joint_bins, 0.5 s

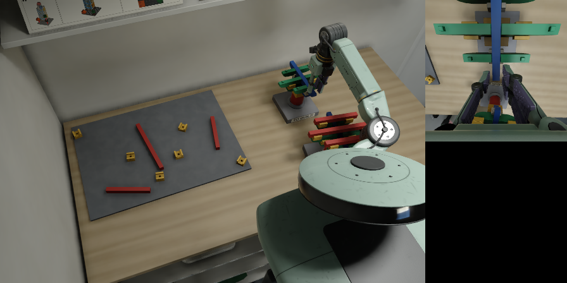R joints 70 107 -78 71 -76 106 5, 718 -312 205, -1 2 -100, 1 -100 -2, 25. Torso joints 612. Base. Camera -95 398 1250, 54 -20 -81, -33 -94 1

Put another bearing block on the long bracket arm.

126 132 130 122 130 132 126 54 128 128 128 128
